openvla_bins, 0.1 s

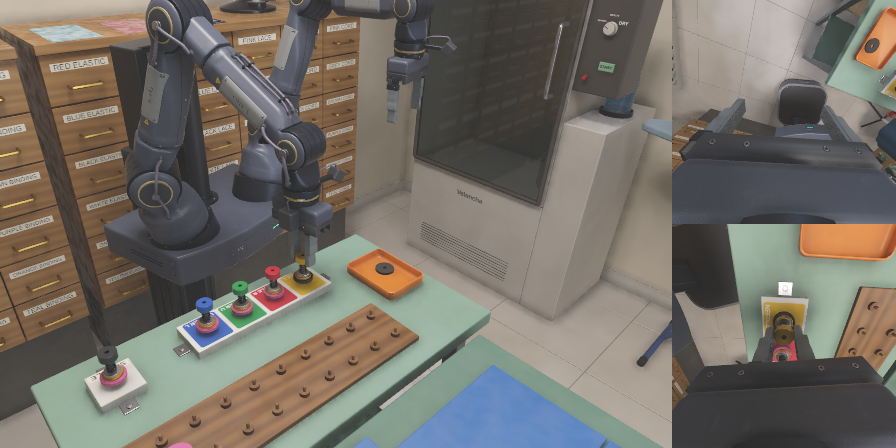R -63 61 979, -1 87 50, 76 33 -56, 27. L 156 -259 1171, -1 86 51, -54 42 -73, 110. Base. Camera 624, 1 -86 -50

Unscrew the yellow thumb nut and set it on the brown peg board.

128 128 128 129 92 108 0 128 128 128 128 128 128 255 128 128 128
